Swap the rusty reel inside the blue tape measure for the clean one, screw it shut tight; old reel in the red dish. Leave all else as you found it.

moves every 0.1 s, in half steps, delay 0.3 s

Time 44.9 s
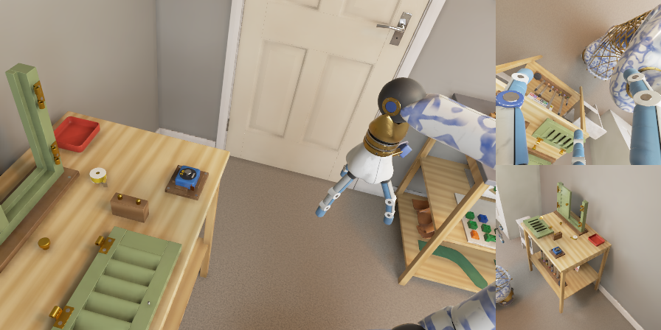C543 R575640378500600499496499400142t500418647i571541647m429541647e629579316

hold
R500494500
R500480500e500482500
R500466500e500464500
R500456500e500458500
R500450500e498458500
R500454500e500458500
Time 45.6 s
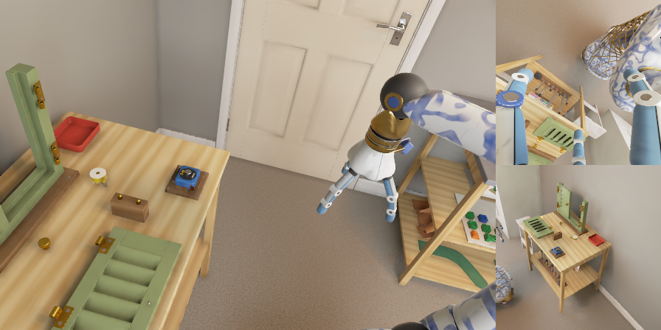C543 R575637378500600499496499400142t500418647i571541647m429541647e629578316

R500458500e500458500
R500466500e500458500
R498480500e500468500
hold
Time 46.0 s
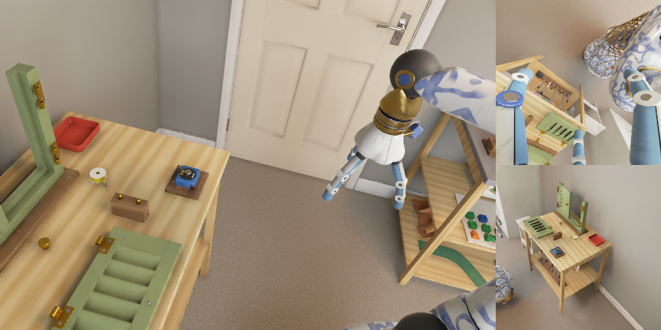C543 R575627378500600499496499400142t500418647i571541647m429541647e629568316

hold
hold
hold
hold
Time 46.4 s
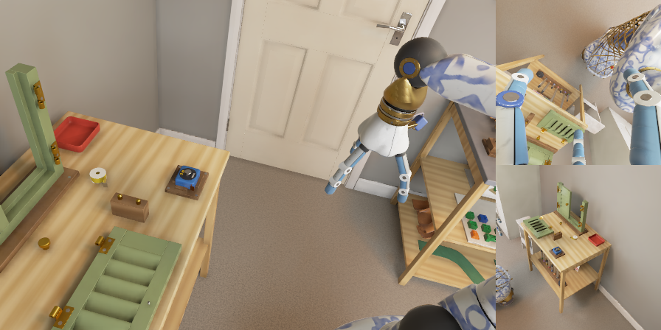C543 R575623378500600499496499400142t500418647i571541647m429541647e629561316

B501498500
B503492498
R500500502 B506484497
B509476495
B512469493
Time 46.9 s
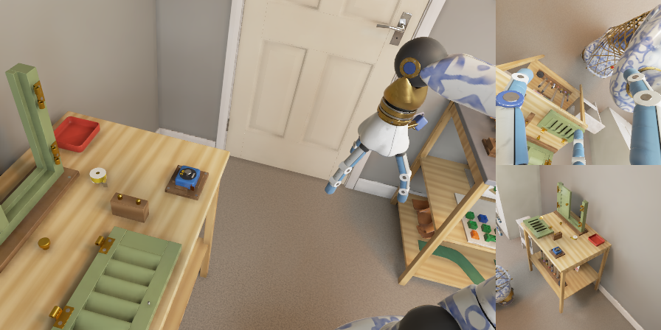C543 R575623378500600499496499400142t500418647i571541647m429541647e629562317

B514461492
B517455491
B519449490
B520445489
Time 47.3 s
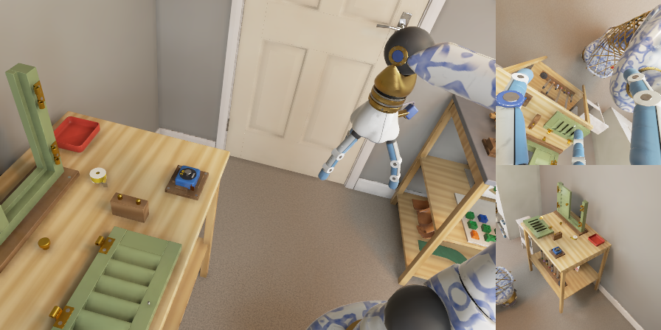C543 R573623388500600499495499400142t500418647i571541647m429541647e625562327

B522441488
B524437488
B523436488
B523435487
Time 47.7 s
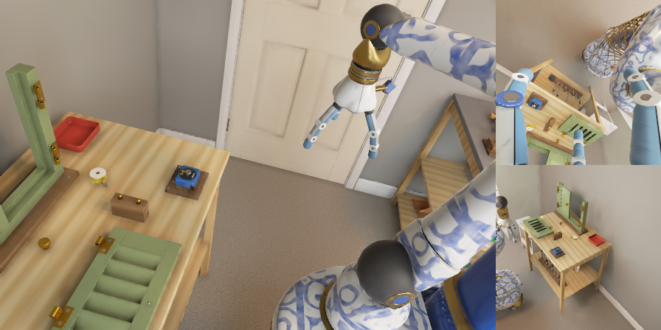C543 R568623412500600499492499400142t500418647i571541647m429541647e619562348

B523437487
B523440488
B522441488
B520445489
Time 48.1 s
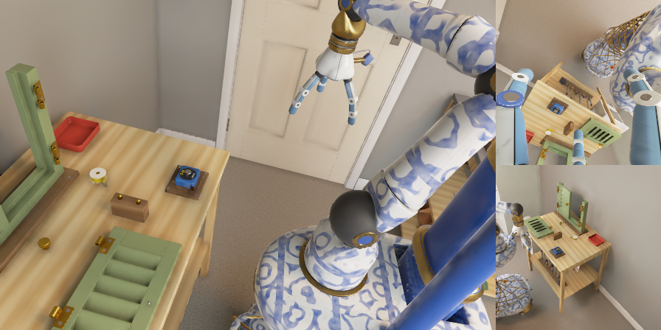C543 R564623443500600499488499401142t500418647i571541647m429541647e611562377

B518450490
B516457491
B514464493
B511471494
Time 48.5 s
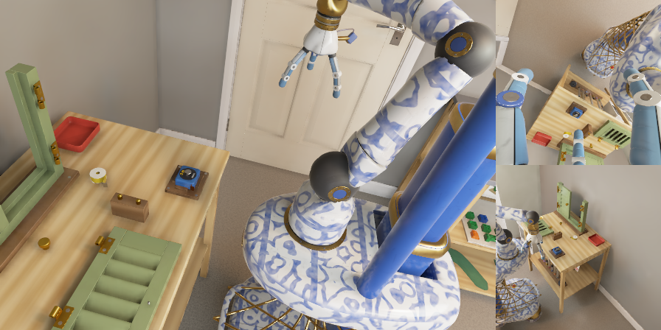C543 R560623470500600499484499401142t500418647i571541647m429541647e606562403

B508479496
B505487497
hold
hold
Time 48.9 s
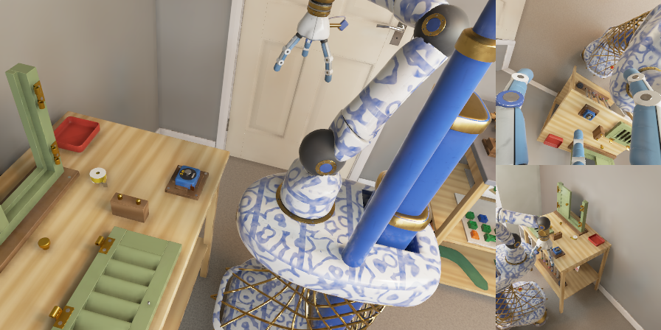C543 R558623488500600499482499402142t500418647i571541647m429541647e602562419

hold
hold
R486508491500526500500t500503500i497499500m503498500
R469516480502554500500t500509500i493496500m507496500
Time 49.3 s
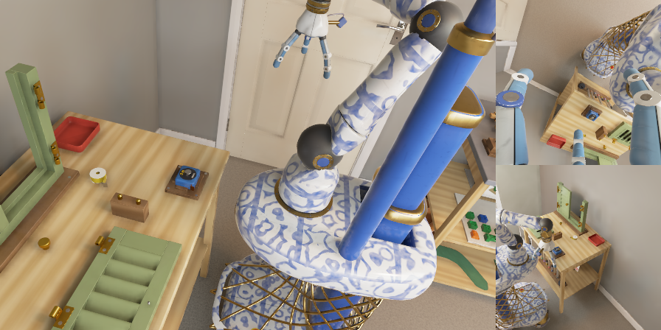C543 R558623491500600499481499402142t500418647i571541647m429541647e602562423

R452526470502578500500t500512500i490494500m510494500
R444532465502596502500t500510500i491494500m509495500
R440534461500604502500t500507500i491495500m509495500
R438534461500608502500t500506500i491495500m509495500
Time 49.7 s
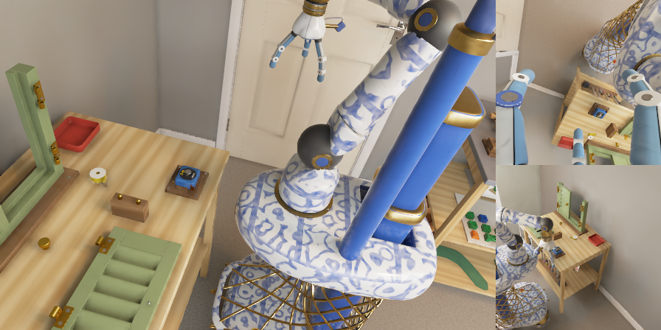C543 R555625489500600500462500407139t500422647i567539647m433539647e598560420

R436536461500610502500t500505500i491495500m509495500
R436538459500610504500t500506500i491495500m509495500
R436538459500610504500t500507500i491495500m509495500
R438536461500608504500t500508500i491495500m509494500
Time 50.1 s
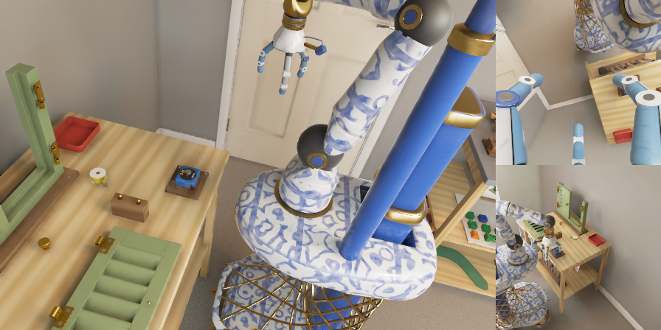C543 R542633481501600500408501462113t500434647i555532647m445532647e588556414

R438536461500608504500t500508500i490494500m510494500
R436538459500608504500t500508500i490494500m510494500
R436538461500608506500t500508500i490494500m511494500
R438538461500608506500t500508500i489494500m511494500
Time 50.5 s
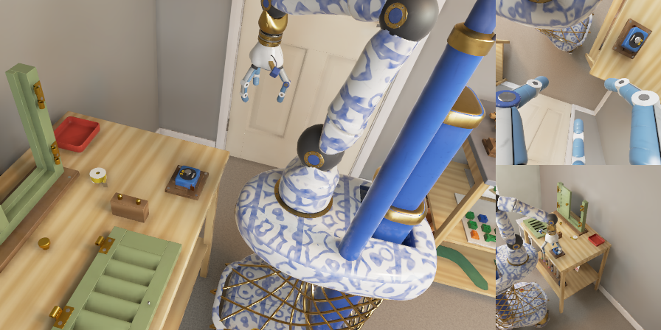C543 R528642472501600500410501544091t500443647i544526647m456526647e580554413

R436538459498610504500t500511500i489494500m511494500
R434538459498610504500t500512499i489493499m511493499
R436540461500610504500t500513499i490494499m510494499
R438540461500608506500t500513500i495497500m505497500
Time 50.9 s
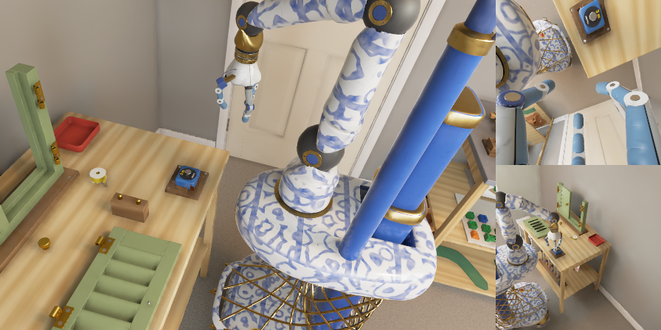C543 R515651463501600501474500596065t500453647i532519647m468518647e571553414

R434542459500610506500t500512500i496498500m504498500
R436542459500608504500t500503500
R438544461500606504500t500502499i493496498m507496498
R440544463500600504500t500502500i499500500m501500500
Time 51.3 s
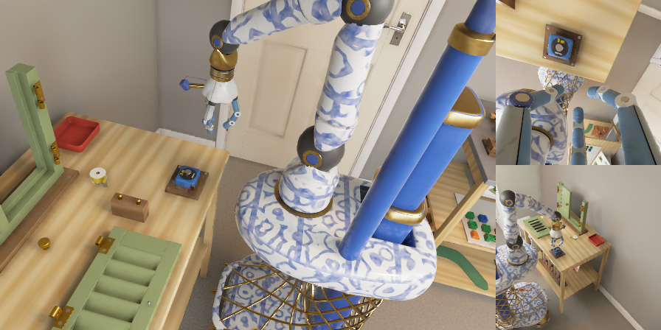C543 R501660454501600500556499583037t500469646i521512647m479512647e560553419

R448542469498582504500t500502500i499499500m501499500
R463538476498560504500t500505499i496498498m504498498
R481522487500532502500t500503500i502501500m498501500
R494506496500510502500t500502499i499499499m501499499
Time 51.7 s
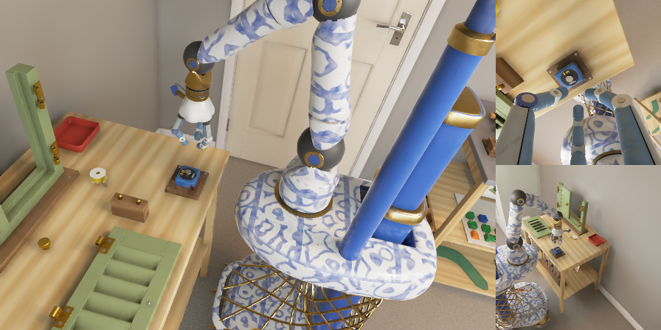C543 R489669446501600500597499525027t500474646i517510646m484510646e547555423

Rt500500501i503502502m496502502
Rt500500501i502501501
hold
Rm499501500
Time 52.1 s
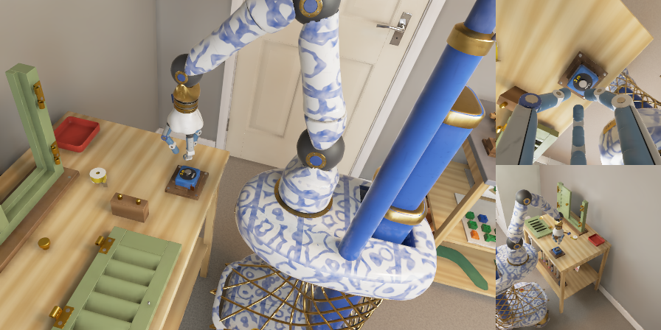C543 R483676441501600500599499487024t500478646i517510645m484509645e540557425

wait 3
R508528500500514500500e482504491
R514556497498528500500e459512478
R514568495498532500500e447518475
R510566496500532500500e445522479
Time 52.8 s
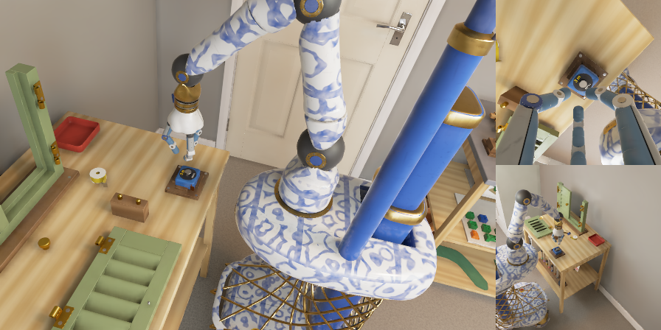C543 R483676442500600500599500487027t500478647i518511646m481511647e540557425

R506550498500532500500e453520478
R502532500500532500500e465516476
R502514500500520502500e483508483
Re496502494
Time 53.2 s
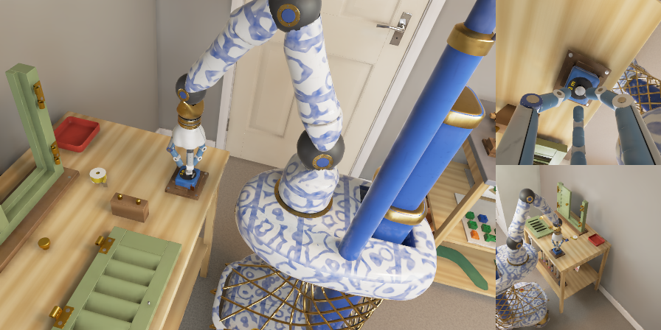C543 R485689441501600499594499465027t500478647i518511646m481511647e529561420

hold
hold
R500500502t500503500i498499500m502498500
Rt500505500i496498500m504497500
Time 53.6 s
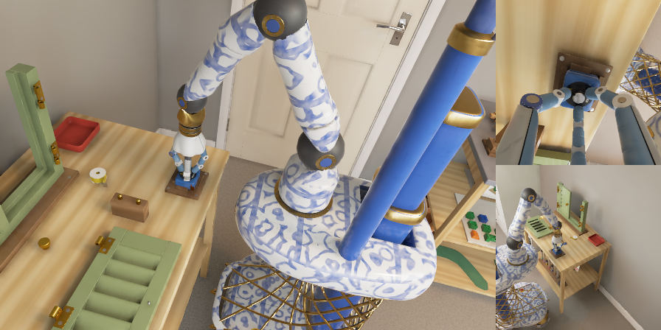C543 R486694441500600500587500451027t500478647i518511646m481511647e525563416

R500498502t500505500m504497500
R500498502t500505500i496498500m505498500
Rt500505500i496497500m505498500
Rt500501500i500499500m505497500
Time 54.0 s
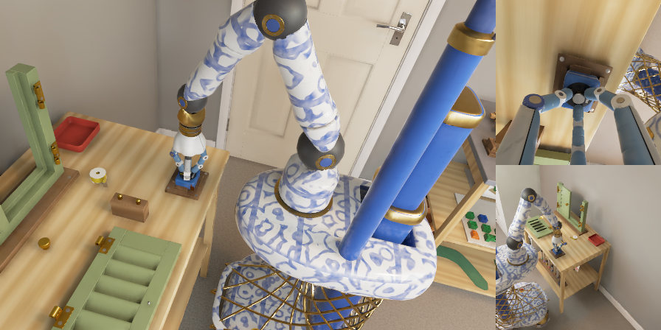C543 R486694442500600500587500451021t500482647i516509647m484509647e525563417

Rt500505498i494496497m506496497
Rt500510495i488493493m512493493
Ri487493493
R500500500500492500500t500510495
R500500500502450500500e496502490
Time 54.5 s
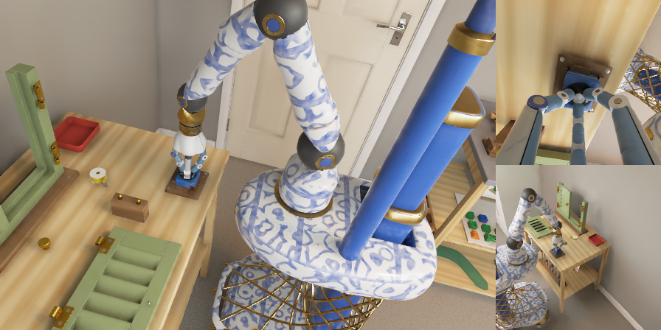C543 R486693442500600500587500451017t500484647i515509647m487508648e525563417

R500500500502406500500
R500500500502388498500i489491493m513494492
R500498502502386500500t500511494i487490492m514493491
R500498502500384500500t500512494i486490492m516493491
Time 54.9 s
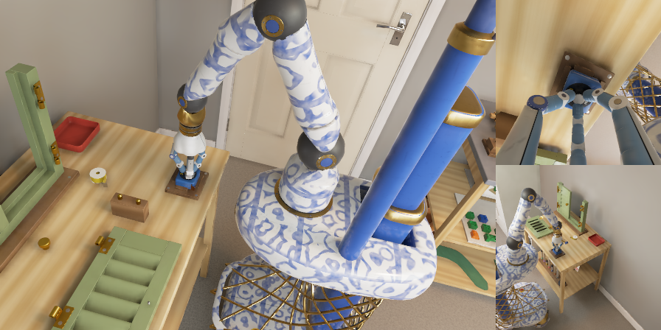C543 R486694442500600500597500476015t500485647i513509646m487507647e524563416

R500498502500386500500i485489491m517492491
R500500502502384500500
R500500502502386500500
R500500502502384498500
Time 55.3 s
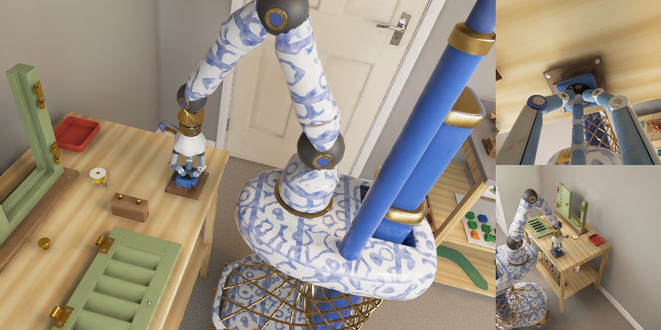C543 R486694442500600500586500550014t500485646i513509646m487507646e526562421

R500498502500384498500
R500498502500386500500
R500500502502386500500
R500500502502384498500
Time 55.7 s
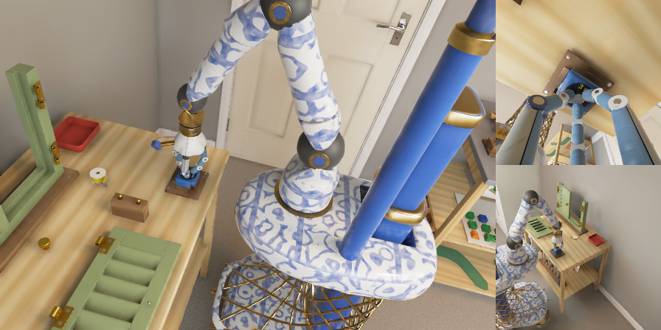C543 R486694442500600501504499600014t500485646i513508646m487506646e528562425

R498500502502386498500e510504532
R500500502500386498500
R500500502500386498500m516494491
R500500502502386498500
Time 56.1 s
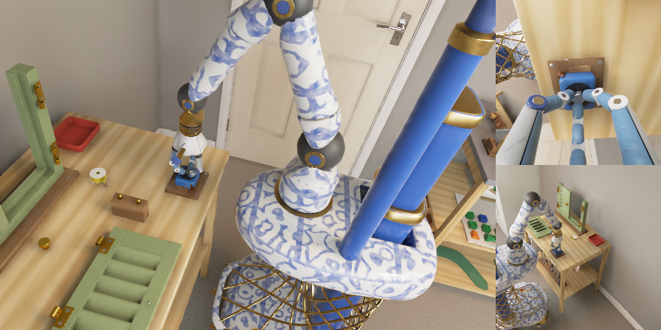C543 R486694442500600500425500566014t500485646i514508646m487506646e529562430

R500500502502386500500
R500500502500386498500
R500500504502386498500
R500500504502386498500
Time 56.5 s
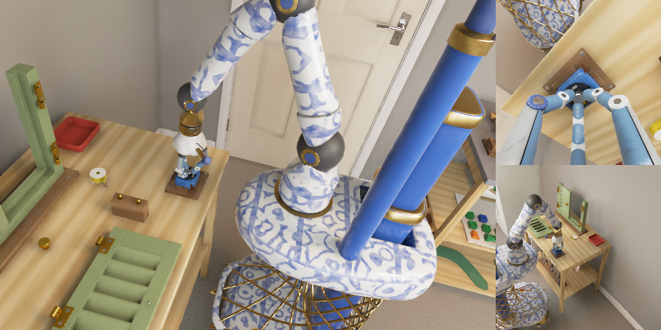C543 R486693442500600500401500483014t500485646i514508646m488507646e531562437

R500500502502386498500
R500502502502386498500e510510538
R500502502502386498500t500512494m515491491
R500502504502386498500
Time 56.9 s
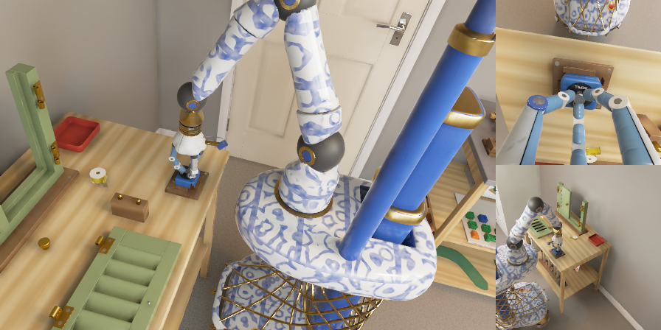C543 R486693442500600500451500413014t500486646i514508646m488508646e533564443

R502502504502384498500
R502502504502384498500
R502502504502388496500
R502502504502386496500m518492490e510526548
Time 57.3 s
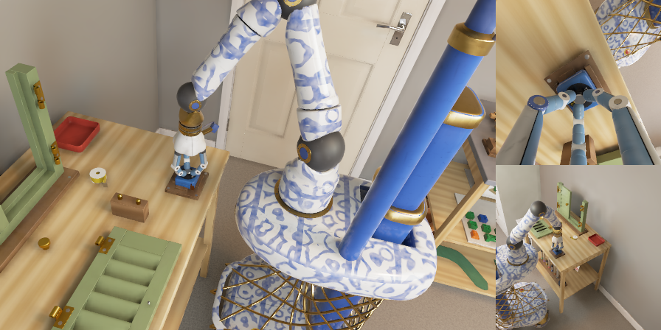C543 R486693441500600500525500403014t500486646i514509646m487508646e535566451

R502504504502392498500e515532555
R502504506502436500500
R500504506500480500500i487488491m519494490
hold
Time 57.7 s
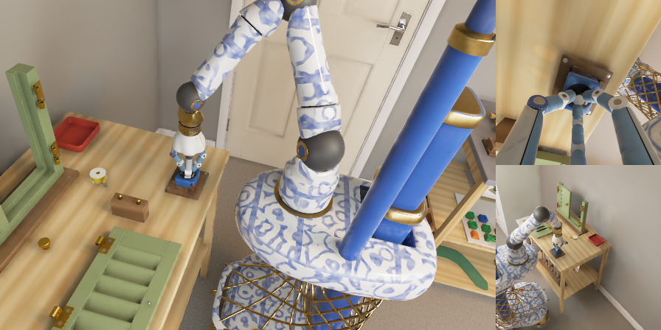C543 R486693441500600500595500469014t500486646i512509646m486507646e538570460

hold
R502502498t500508496i490491494m515495493
R502500494502504498500t500503499i497497498m505498498
R502500494t500499500i500501500m499500500
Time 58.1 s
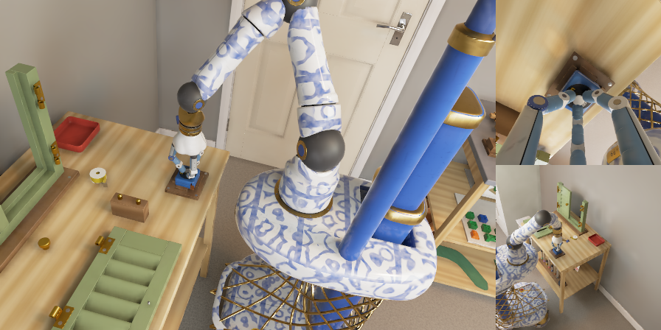C543 R486693441500600499599500488014t500486646i512509646m485507646e539573465

R500500496500512500500i500501500
R500500498498552502500t500499500i501501500m498501500
R500500500498594502500t500498500m498501500
R502500500500612502500t500495499i503502499m496502500
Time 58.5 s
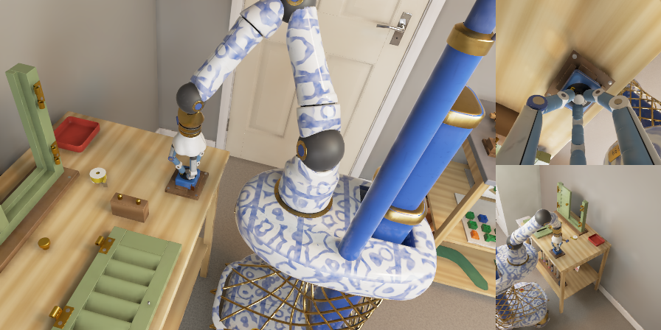C543 R486693440500600500599500485017t500484647i514510647m485507647e539573464

R500498500500612502500t500495500i504501500m498502500
R500498500498616502500i503500500
R500498500498614502500m500501500
R500498500498614502500m500501500
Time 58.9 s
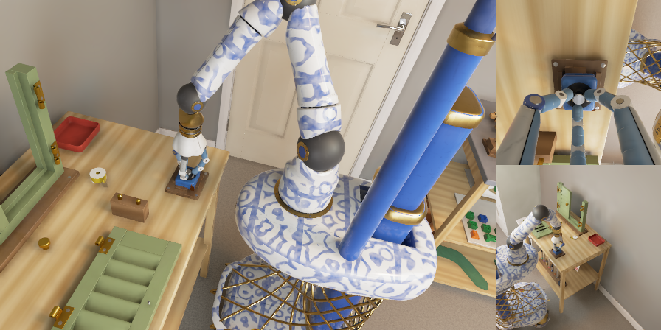C543 R486693440500600500566500425023t500481646i516511646m482509647e537569457

R500500500498614502500
R500500502498616502500
R500498500498614502500
R502498500498612500500i501500500
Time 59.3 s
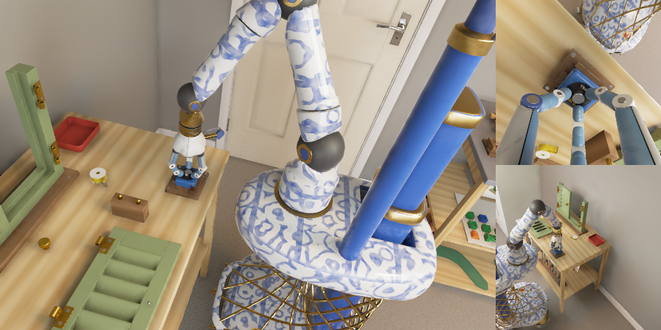C543 R486693441500600500483500401027t500479647i518511646m482510647e535565448

R500500500498614500500
R500500500500614502500
R500500500500614502500
R500498500498614502500
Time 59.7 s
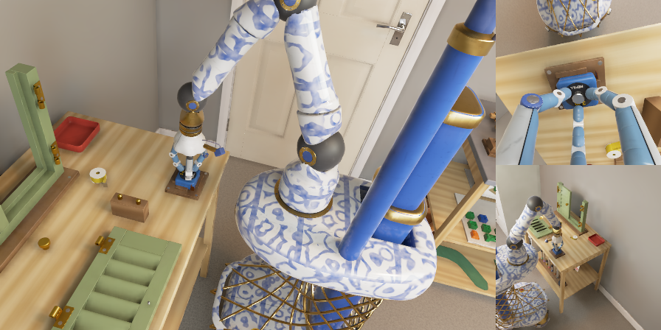C543 R486693441500600499413500450027t500479647i518511646m482511647e533563441

R500500500498616502500
R500500500498614500500
R500500500498614500500
R500500502498614502500
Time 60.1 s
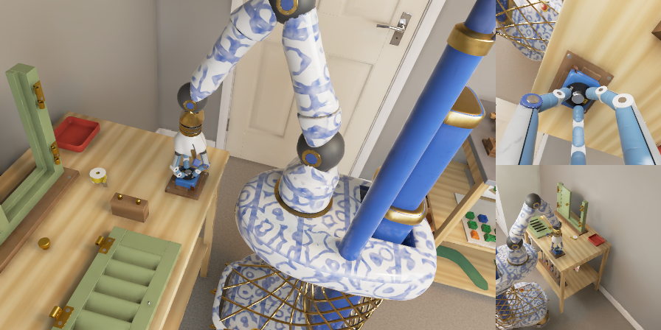C543 R486693441500600500407500536027t500478647i519511646m482511647e531562435

R500500500500614502500
R500498500500614500500
R500498500498616500500e495500484
R500500500498614502500
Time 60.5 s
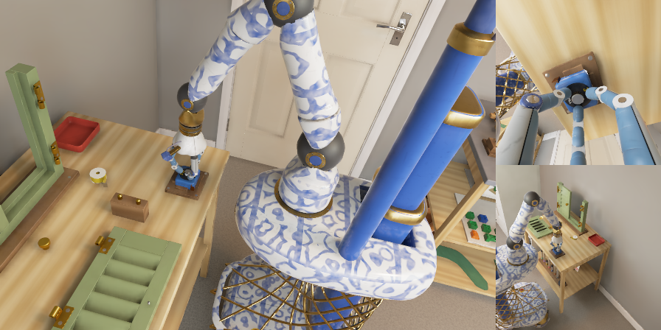C543 R486693441500600500469500595027t500478647i519511646m482511647e529562429

R500502500500614502500
R500500500500616500500
R502500500498614500500
R502502500498614500500
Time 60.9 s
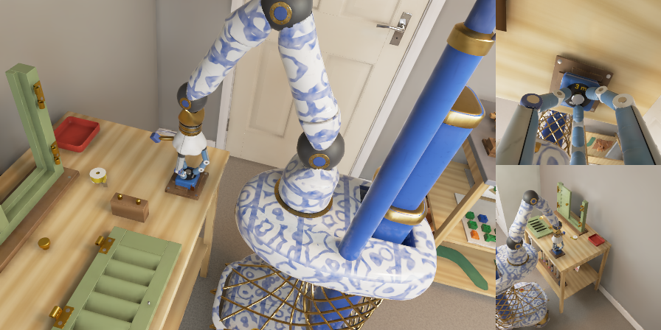C543 R486693442500600500554500584027t500478647i519511646m482511647e528562425

R500502500500614500500
R498500500500614500500
R500500498498604500500e486508463
R502500500500564500500
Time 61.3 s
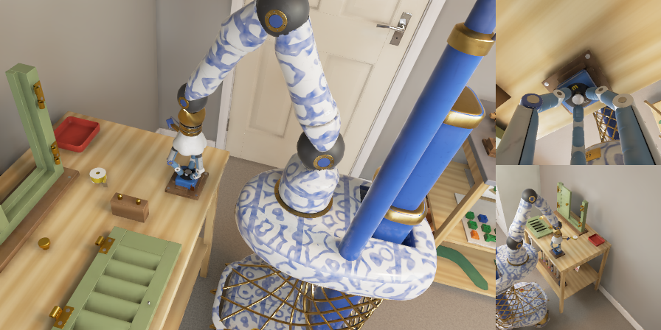C543 R486694442500600500599500511027t500478647i519511646m482511647e526562420

R500500500500520500500
hold
hold
Rt500503500i498499500m502499500
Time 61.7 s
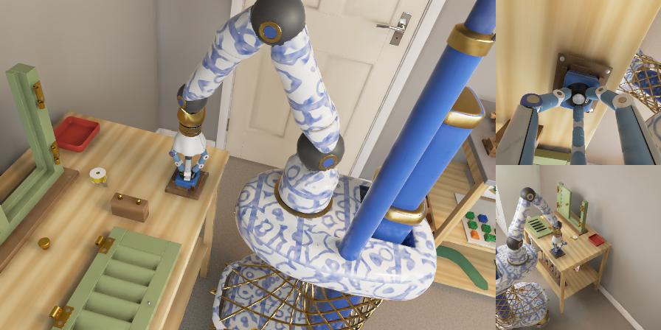C543 R486693442500600500587500451027t500478647i519511646m482511647e524564413

Rt500505500i496498500m504498500
Rt500505500
Rt500505500i496498500m504497500
Rt500505500i496497500m504497500
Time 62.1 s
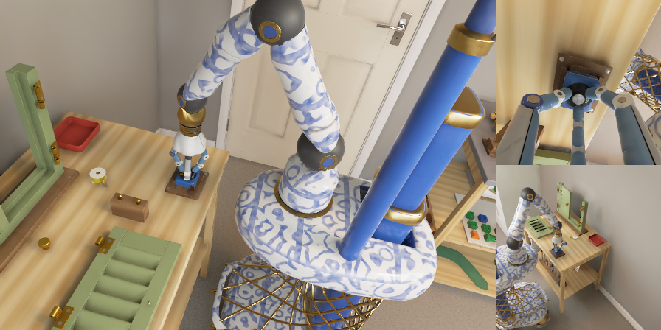C543 R486693442500600500587500451025t500480647i518510647m482510647e524564413

Rt500500499i496497500m502499500
Rt500504498i496497498m505497498
Rt500509495i490494494m511494494
Rt500514493i485492490m516491490
Rt500514493i484491490m516491490
R500500500500492500500
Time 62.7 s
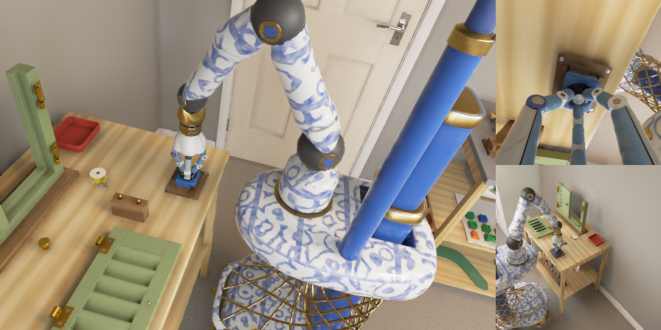C543 R486693442500600500587500451017t500483647i514508647m486508647e524564413

R500498500502452500500i485492491e498500494
R500498500502408500500t500513494
R500500498502388500500
R500498500500384500500
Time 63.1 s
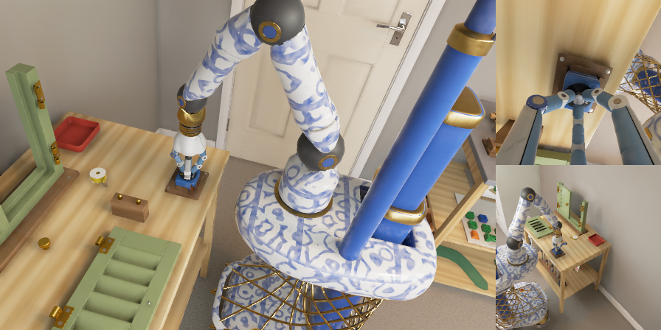C543 R486694442500600500589500454014t500485646i513508646m487507646e523564413

R500498500500386500500
R500498500502386500500
R500498500502386500500
R500498500500386500500
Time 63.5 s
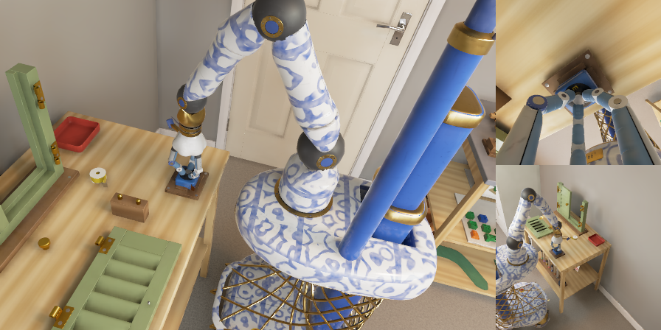C543 R486694442500600500595500531014t500486646i513508646m487507646e525563416

R500498500500386500500
R500498500502384500500
R500498500502384500500
R500500502502386498500
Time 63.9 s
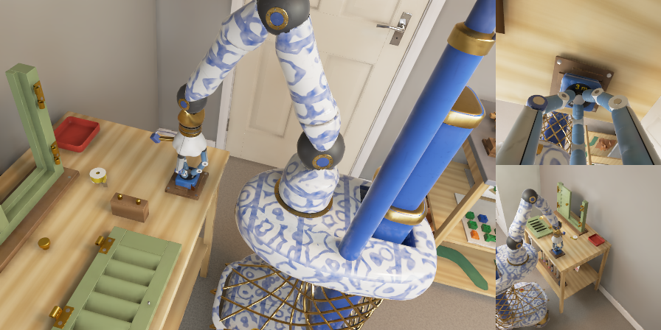C543 R486694441500600500547500588014t500486646i513508646m486507646e527562422

R500500502502386498500
R498498500500386498500
R500498500500386498500e512502531
R500500500500386500500
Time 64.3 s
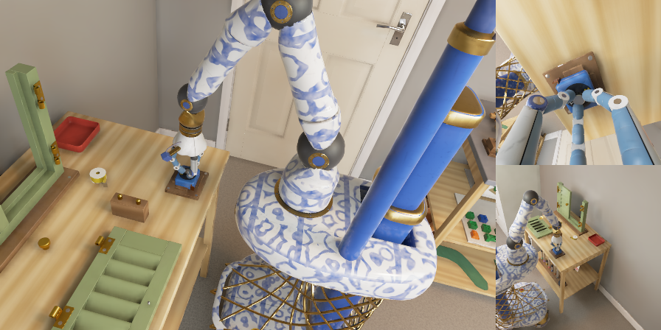C543 R486694441500600501450499587014t500486646i513508646m486507646e528562427

R500500500500386500500
R500498500502384498500t500512494i486490491m517492490
R500498500502384498500
R500500500502386498500
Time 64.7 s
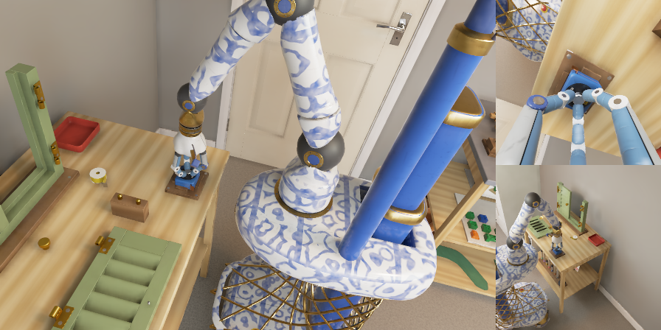C543 R486694441500600500404500527014t500486646i513508646m486507646e530562433

R500500498502386498500
R500500498500388498500
R500500500500386498500
R500500500502386498500
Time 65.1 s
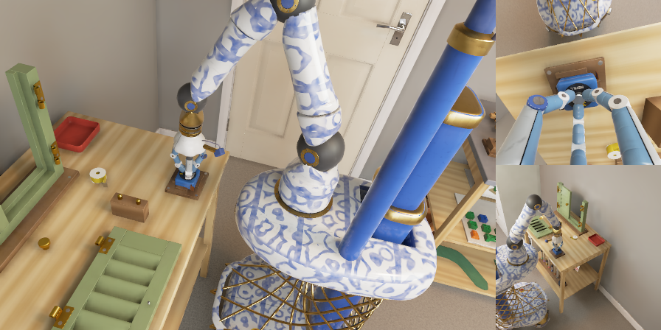C543 R486693441500600500426500433014t500486646i514508646m487508646e532563438

R500500498502386498500e512510537
R500500498500386498500
R500500500500386498500
R500500500502386498500
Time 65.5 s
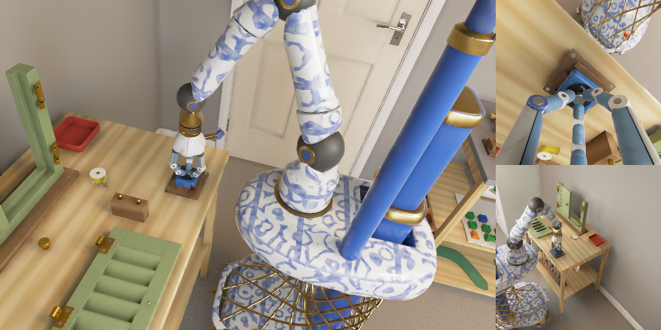C543 R486693441500600500504500400014t500486646i514508646m487508646e533564444

R502500500502386498500e512518543
R500500500500394498500i484492491m515491491
R500500500500434500500
hold
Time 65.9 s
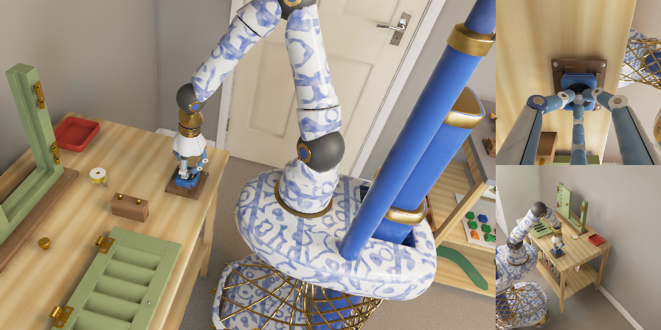C543 R486693440500600500580500440014t500485646i514507646m487508646e536567453

R500500498500498500500
R500500500
hold
Rt500509496i488493494m512493494
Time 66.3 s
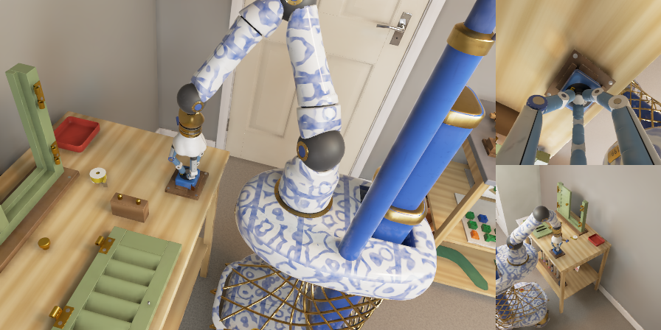C543 R486693440500600500599500488014t500486646i514508646m487507646e538570459

Rt500503499i496498498m504498498
R500498500500502500500t500499500i501500500m499500500
R500498500500504500500t500499500i501501500m499501500
R500498500500510500500t500498500i501501500m499501500
R500500500500550500500t500498499i501501499m498501499
